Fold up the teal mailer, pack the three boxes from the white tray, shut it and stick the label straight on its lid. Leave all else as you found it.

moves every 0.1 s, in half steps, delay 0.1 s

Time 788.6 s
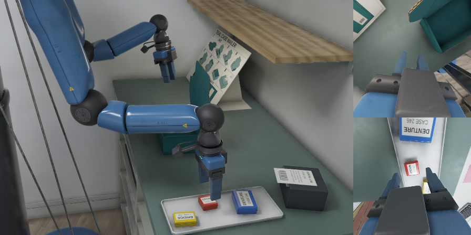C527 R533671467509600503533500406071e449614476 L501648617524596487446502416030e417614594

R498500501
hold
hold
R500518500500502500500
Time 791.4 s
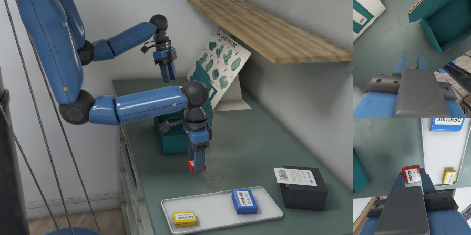C527 R523663490509600502529500404044e439616481 L501648617524596487446502416030e417614594

R460486595502504501500
R462486597500504500500
R466488598500504500500
R471494600502504501500
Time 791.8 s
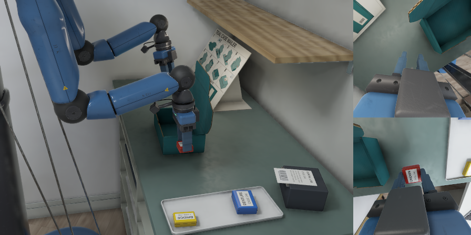C527 R514660512509600502526499403044e435617484 L501648617524596487446502416030e417614594

R477496602502504501500
R481498603502504501500
R483500604502504501500
R483500604502504501500
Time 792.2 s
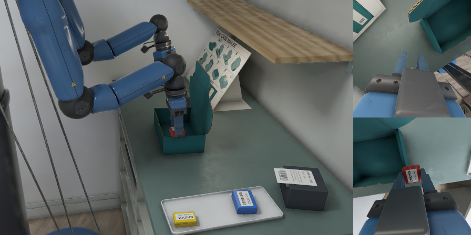C527 R509659534509600502523499403044e437616490 L501648617524596487446502416030e417614594

R483500602502504501500
R483498602500504500500
R483500602
R483502604
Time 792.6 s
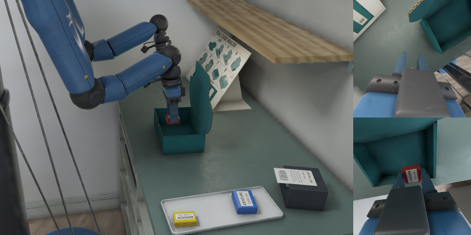C527 R505659557509600501519499402044e443613501 L501648617524596487446502416030e417614594

R486522588502500501500
R490556560
R494578532
R496582511
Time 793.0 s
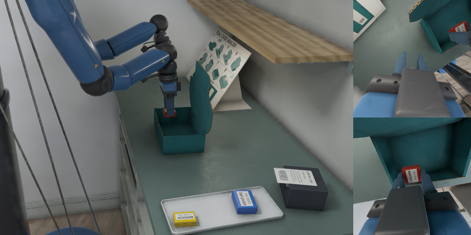C527 R502666576509600501519499402044e447608512 L501648618524596487446502416030e417614594

R500570500
R501552496
R501532498500500500513
R498514499500500500500
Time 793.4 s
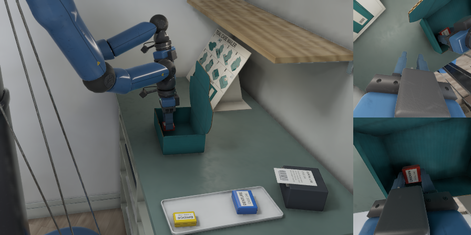C527 R501681577509600502519500402044e448606514 L501648617524596487446502416030e417614594

R500502500
hold
hold
hold
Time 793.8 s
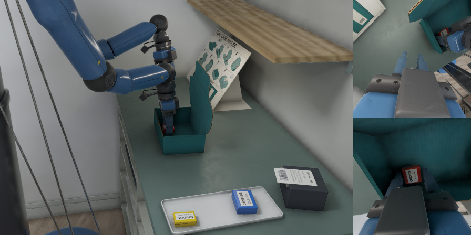C527 R501683577509600502519500402057e448606515 L501648617524596487446502416030e417614594

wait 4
R498498499
hold
hold
R499500498
hold
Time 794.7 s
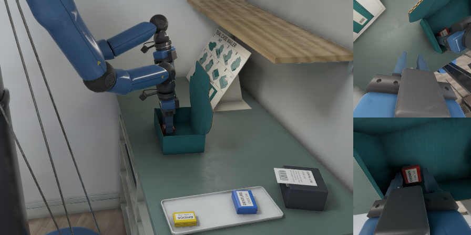C527 R501682577509600502519500402057e448606515 L501648617524596487446502416030e417614594

R500496500
R500476500
R500454500
R500436500
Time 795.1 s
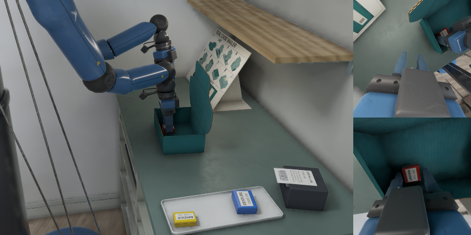C527 R501680577509600502519500402057e448607514 L501648617524596487446502416030e417614594

R499426496
R502428480
R506442460
R509466438
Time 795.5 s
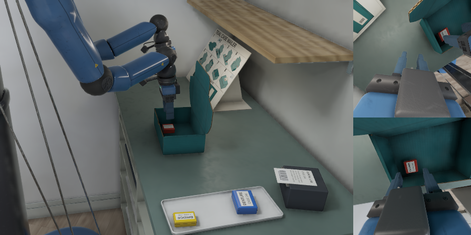C527 R501665575509600502519500402057e446608511 L501648617524596487446502416030e417614594

R511486422
R513496416
R513498418500502500527
R513500418500514500500
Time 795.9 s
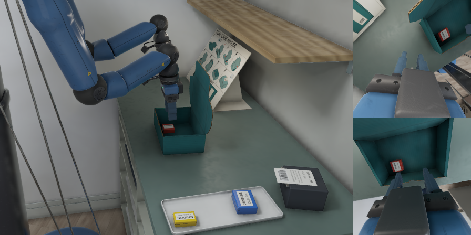C527 R504660560509600502519500402057e443612502 L501648617524596487446502416030e417614594

R513500418498526499500
R512498420498534499500
R511498418500536500500
R513498418500536500500
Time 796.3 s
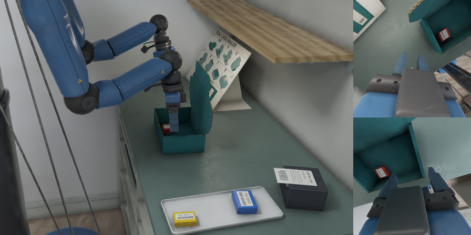C527 R506660541509600501502500400084e439615493 L501648617524596487446502416030e417614594

R516498419498536499500
R524502424498536499500
R533506428500536500500
R543510434500536500500
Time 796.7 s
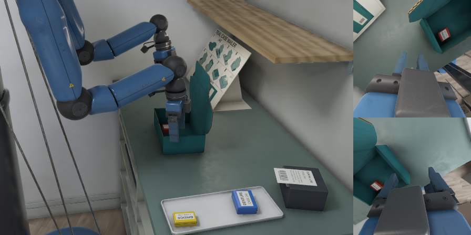C527 R510660524509600498474500403084e436616488 L501648617524596487446502416030e417614594

R552512439498536499500
R556512440498536499500
R556510440500536500500
R556510440500536500500
